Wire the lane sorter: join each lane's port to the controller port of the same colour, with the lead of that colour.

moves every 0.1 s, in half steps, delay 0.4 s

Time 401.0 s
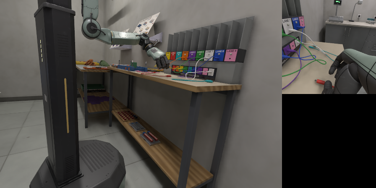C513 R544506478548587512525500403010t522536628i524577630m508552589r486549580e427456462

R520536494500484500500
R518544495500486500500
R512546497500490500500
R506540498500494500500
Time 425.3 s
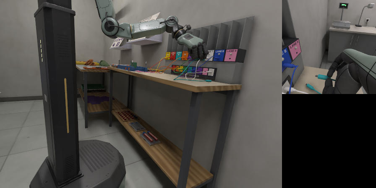C513 R579488443548586518535500406000t523543629i526566631m508554576r486552567e451454463

R446510592501490502500
R452510586501490502500
R459512578502490499500
R476524564503492501500
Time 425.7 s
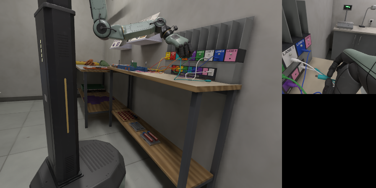C513 R567487463547586521541499409000t523543629i526566631m508554576r486552567e439456464

R498536547
R522552533
R543562521500498500500
R559550513t501507497i500493496
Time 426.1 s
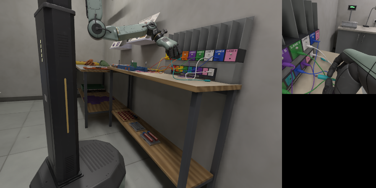C513 R557490481546586524547499412000t522543629i526566631m508554576r486552567e433456464

R570532508t501508496
R564522505i501492495
R548518504
R528508503
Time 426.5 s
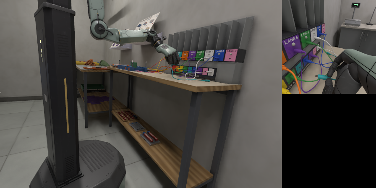C513 R563502487545586525549500413000t522543629i526566631m508554576r486552567e441455467

hold
Ri502493496
R499500498t500505498i501495498
R502502499
